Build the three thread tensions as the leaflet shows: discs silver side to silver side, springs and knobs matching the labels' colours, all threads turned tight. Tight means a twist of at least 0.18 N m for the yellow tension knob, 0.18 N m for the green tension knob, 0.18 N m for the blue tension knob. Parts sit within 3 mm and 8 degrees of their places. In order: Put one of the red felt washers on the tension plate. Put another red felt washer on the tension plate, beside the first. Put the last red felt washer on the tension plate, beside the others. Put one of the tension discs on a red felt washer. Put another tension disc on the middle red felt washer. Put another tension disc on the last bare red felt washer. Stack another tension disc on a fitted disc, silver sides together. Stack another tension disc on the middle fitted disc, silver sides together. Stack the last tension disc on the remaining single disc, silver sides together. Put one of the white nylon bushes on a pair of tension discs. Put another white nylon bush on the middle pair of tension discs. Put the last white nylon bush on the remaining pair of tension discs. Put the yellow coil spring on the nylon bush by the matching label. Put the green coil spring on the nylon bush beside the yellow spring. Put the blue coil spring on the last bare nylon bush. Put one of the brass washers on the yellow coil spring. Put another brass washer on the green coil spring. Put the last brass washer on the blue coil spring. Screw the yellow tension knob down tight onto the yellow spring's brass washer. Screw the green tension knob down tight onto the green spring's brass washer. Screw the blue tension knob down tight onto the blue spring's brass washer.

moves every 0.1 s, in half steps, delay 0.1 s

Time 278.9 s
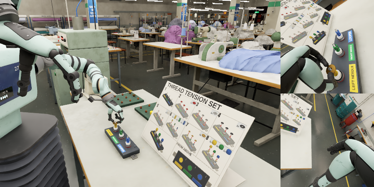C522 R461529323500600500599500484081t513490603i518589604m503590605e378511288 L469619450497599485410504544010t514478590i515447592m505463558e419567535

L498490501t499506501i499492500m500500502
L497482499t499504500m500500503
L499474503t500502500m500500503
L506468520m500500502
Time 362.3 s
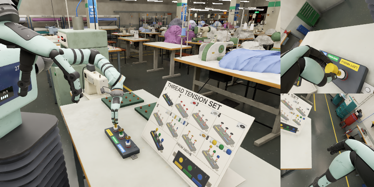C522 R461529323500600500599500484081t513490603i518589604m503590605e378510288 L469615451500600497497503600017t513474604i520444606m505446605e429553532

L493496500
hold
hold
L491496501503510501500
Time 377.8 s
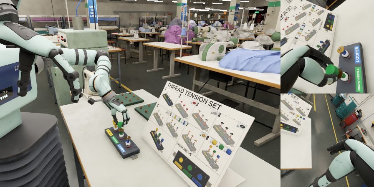C522 R460529323500600500599500484081t513490603i518589604m503590605e378510288 L476611435503600499406503535019t513478605i520446606m505446606e443552517

hold
L499498503
L501498504
hold
hold
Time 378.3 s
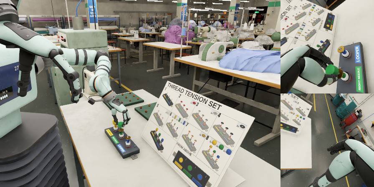C522 R460529323500600500599500484081t513490603i518589604m503590605e378510288 L477611435503600499406503535019t513478605i520446606m505446606e443552517

Lt500487497i499508498
hold
L497500499
L496508498
L496512498
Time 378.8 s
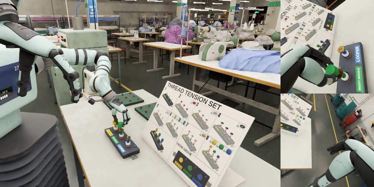C522 R460529323500600500599500484081t513490603i518589604m503590605e378510288 L477611435503600499406503535019t512478605i520446606m505446606e443552517

L497510499
L497506502
hold
hold
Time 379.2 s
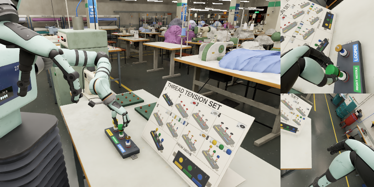C522 R461529323500600500599500484081t513490603i518589604m503590605e378510288 L476614435503600499406503535019t512477605i520446606m505446606e443554516

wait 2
L497498499
hold
L497498499500504500500
L497498502502520499500
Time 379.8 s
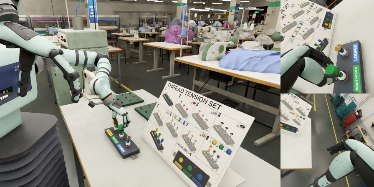C522 R461529323500600500599500484081t513490603i518589604m503590605e378510288 L477614435502600499407503535019t512477605i520446606m505446606e443554516

L497498502500540500500
L496498501501570502500t502488497i498509497m501507497
L496498501501592502500
L497498502498590501500e506438501
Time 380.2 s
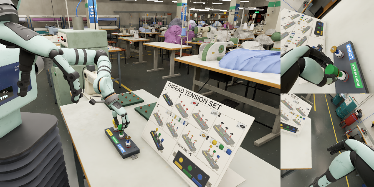C522 R461529323500600500599500484081t513490603i518589604m503590605e378510288 L476614435501600500428501569019t511477605i520445606m505445606e441547521

L497498502498578501500
L499498503500574500500e513484484
L499498503500582500500e508538487
L497498502498592501500
